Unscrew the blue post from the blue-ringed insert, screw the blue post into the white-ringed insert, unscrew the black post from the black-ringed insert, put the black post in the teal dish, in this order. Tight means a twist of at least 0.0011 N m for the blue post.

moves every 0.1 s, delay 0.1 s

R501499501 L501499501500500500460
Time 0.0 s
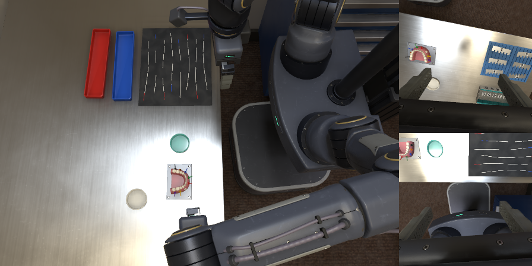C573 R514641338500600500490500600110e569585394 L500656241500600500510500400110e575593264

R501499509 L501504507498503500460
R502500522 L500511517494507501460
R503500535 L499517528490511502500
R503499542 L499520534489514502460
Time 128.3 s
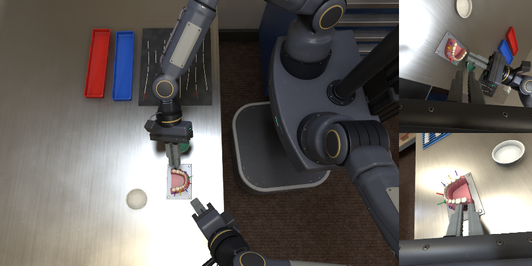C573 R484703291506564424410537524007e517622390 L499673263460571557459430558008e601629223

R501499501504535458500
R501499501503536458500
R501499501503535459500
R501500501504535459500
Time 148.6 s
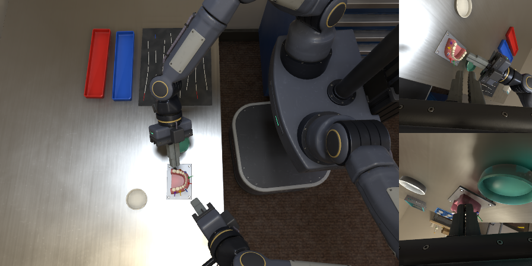C573 R484703291506564424576546545002e525615375 L499673263460571557459430558008e601628223

R501499502496464542500
R501499502497465542500
R501499501497464543500e494505510
R501499501496464543500
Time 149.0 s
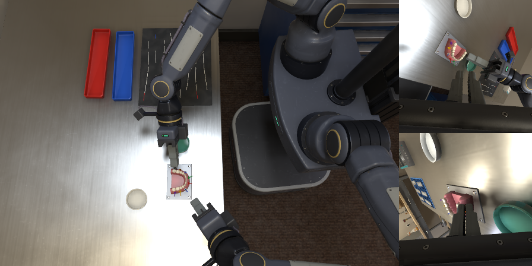C573 R484703291506564424506576565002e522616381 L499673263460571557459430558008e601628223

R501499501496464542500
R501499501496464542500
R501499501497464542500
R501499502497465542500
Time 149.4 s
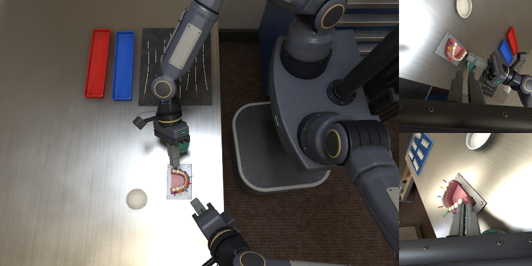C573 R484703291506564423430558542002e518620387 L499673263460571557459430558008e601628223

R501499502496464543500
R501499502496465541500
R501498502496465541500
R501498502496465542500
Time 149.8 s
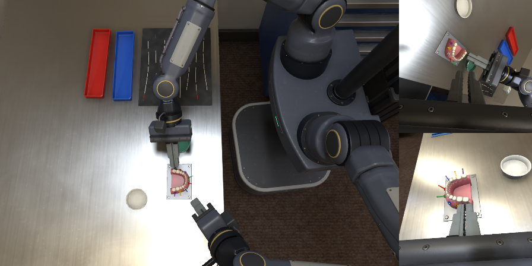C573 R483703291506564424400502493002e515624393 L499673263460571557459430558008e601628223

R501498502496464543500e494510510
R501498502496464542500
R502498502496464542500
R502498502496465542500
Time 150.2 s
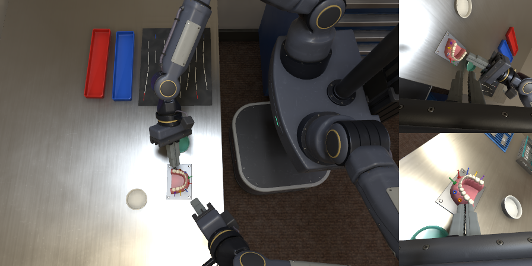C573 R483703291507564424434445448002e512629398 L499673263460571557459430558008e601628223

R502498502496464543500
R501498502497474530500
R501497503499488513500
hold
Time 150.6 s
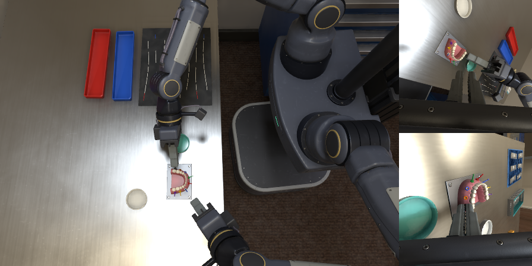C573 R483703291506564424502424436002e509634402 L499673263460571557459430558008e601628223

hold
R501499501500500500500
hold
hold
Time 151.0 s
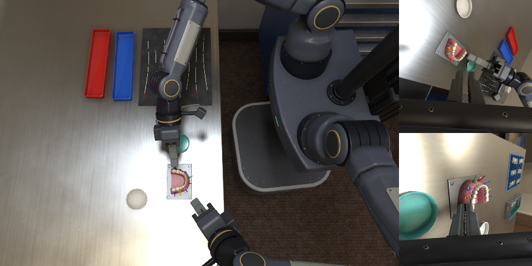C573 R483703291506565424506424436002e509635402 L499673263460571557459430558008e601628223

hold
hold
R501499502500500500510
R501499502500500500507
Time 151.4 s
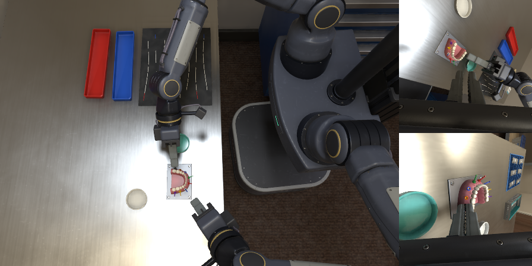C573 R483703291506565424506424436002e509635402 L499673263460571557459430558008e601628223

hold
hold
R501499501
hold
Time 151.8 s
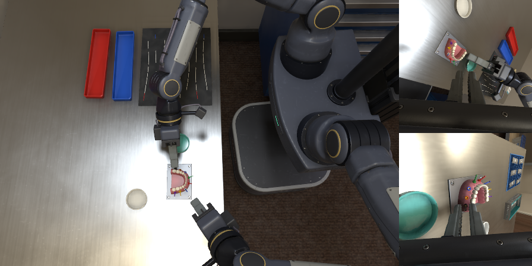C573 R483703292506565424506424436010e509635402 L499673263460571557459430558008e601628223

R501499501500507492500
R501498502501521475500
R502497502503532463500
R502498502504535458500
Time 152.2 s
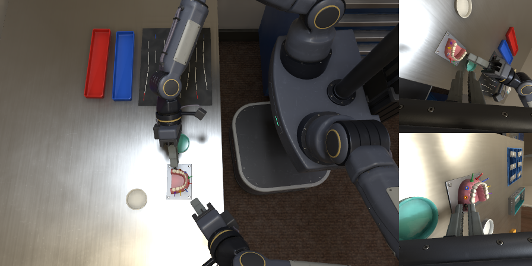C573 R483703292507564424485425436007e510633402 L499673263460571557459430558008e601628223

R501499501503536458500
R500500501503535458500
R501499501504535458500
R501499501504535458500
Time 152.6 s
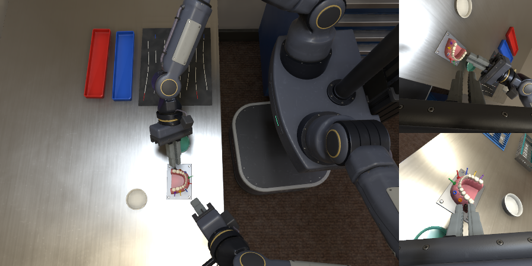C573 R484703292506564423418460460007e513628398 L499673263460571557459430558008e601628223

R501499501503535459500
R500499501503536458500
R501499501504535458500e509488483
R501500500504535457500
